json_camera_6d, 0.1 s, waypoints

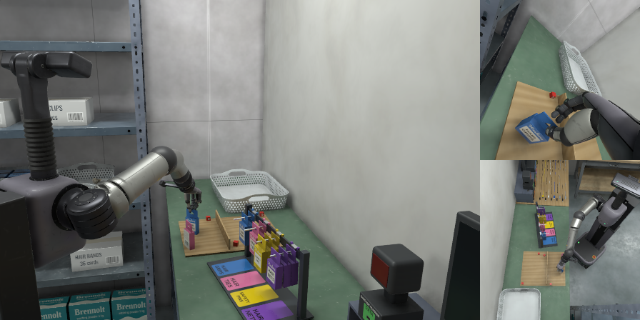R -196 197 1607, -1 97 26, 42 -23 88, 14, tips 13 26 105, 19 52 106, 6 53 106, -8 33 55. Base. Camera 721, 1 -97 -26
{"arm": {"position": [-0.196, 0.197, 1.607], "rotation": [-0.905, -0.119, 0.407, 0.424, -0.229, 0.876], "gripper": 0.014, "thumb": [0.013, 0.026, 0.105], "index": [0.019, 0.052, 0.106], "middle": [0.006, 0.053, 0.106], "ring": [-0.008, 0.033, 0.055]}, "base": [0.000, 0.000, 0.000]}

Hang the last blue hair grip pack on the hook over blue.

{"arm": {"position": [-0.196, 0.199, 1.608], "rotation": [-0.909, -0.115, 0.400, 0.416, -0.224, 0.881], "gripper": 0.014, "thumb": [0.012, 0.025, 0.105], "index": [0.019, 0.052, 0.106], "middle": [0.006, 0.052, 0.106], "ring": [-0.008, 0.034, 0.055]}, "base": [0.000, 0.000, 0.000]}
